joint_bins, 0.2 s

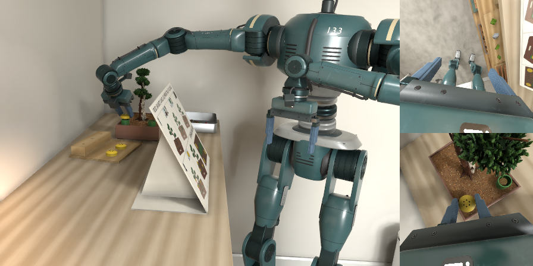R joints 81 78 -111 59 84 -96 149, 255 -676 960, -59 -15 -79, -24 97 0, 38. L joints 72 27 -80 116 -104 98 -94, 361 59 1019, 0 0 -100, 0 -100 0, 110. Torso joints 497. Base. Camera 1340 447 1317, -79 -55 -26, -58 81 5

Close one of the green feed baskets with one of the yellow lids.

130 125 118 125 134 134 128 82 128 128 128 128 127 128 128 255 129 128 128 128
